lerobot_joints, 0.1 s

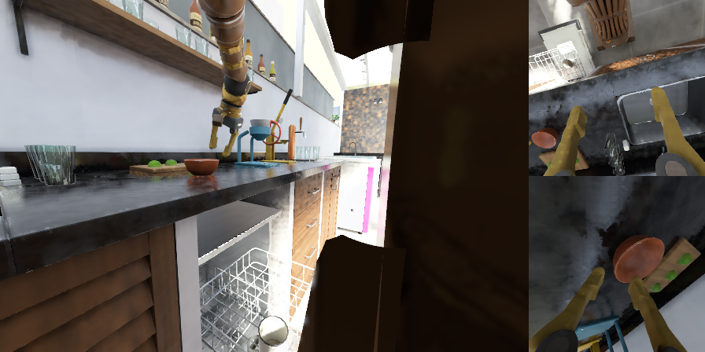R joints 129 -3 -55 78 68 -52 12, 587 -503 830, 49 -13 -86, 86 23 45, 40. L joints 151 -11 47 53 -15 -98 44, 428 -41 1005, 0 0 -100, 0 100 0, 100. Torso joints 284. Camera 137 -78 823, 53 -83 -14, -84 -54 1
{"right_j1.pos": 129.2, "right_j2.pos": -2.9, "right_j3.pos": -55.3, "right_j4.pos": 77.6, "right_j5.pos": 68.3, "right_j6.pos": -52.3, "right_j7.pos": 11.7, "right_grip.pos": 40, "left_j1.pos": 150.5, "left_j2.pos": -11.3, "left_j3.pos": 46.8, "left_j4.pos": 52.7, "left_j5.pos": -15.0, "left_j6.pos": -98.2, "left_j7.pos": 43.9, "left_grip.pos": 100, "t1.pos": 283.8}

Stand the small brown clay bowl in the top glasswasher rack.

{"right_j1.pos": 128.2, "right_j2.pos": -2.6, "right_j3.pos": -54.6, "right_j4.pos": 77.2, "right_j5.pos": 68.8, "right_j6.pos": -51.4, "right_j7.pos": 11.7, "right_grip.pos": 40, "left_j1.pos": 150.4, "left_j2.pos": -11.3, "left_j3.pos": 46.8, "left_j4.pos": 52.6, "left_j5.pos": -15.0, "left_j6.pos": -98.2, "left_j7.pos": 43.9, "left_grip.pos": 100, "t1.pos": 283.7}
